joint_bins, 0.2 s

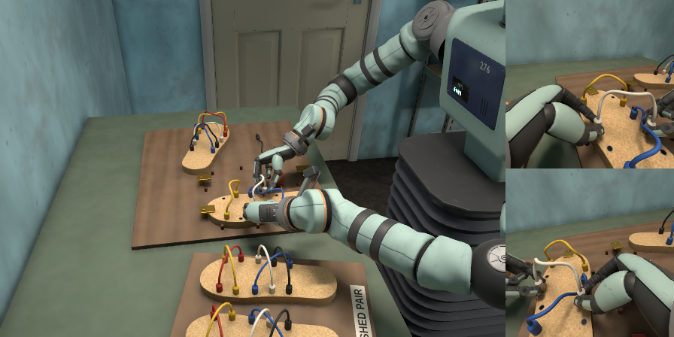R joints 42 34 -49 109 28 -70 136, 533 -18 50, 26 72 -64, 91 -41 -10, 2, tips 13 27 105, 14 46 104, 5 38 53. L joints 53 50 -59 97 52 -30 90, 560 62 49, 0 -74 -67, -100 2 -2, 1, tips 14 -30 104, 14 -49 105, 6 -38 53. Torso joints 221. Base. Camera 650 758 632, -10 -82 -56, -99 12 0

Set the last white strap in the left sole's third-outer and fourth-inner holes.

128 127 128 126 127 130 127 0 128 128 128 128 128 128 128 128 128 127 127 128 127 127 129 127 0 128 128 128 128 128 128 128 128 128 128 128 128 128
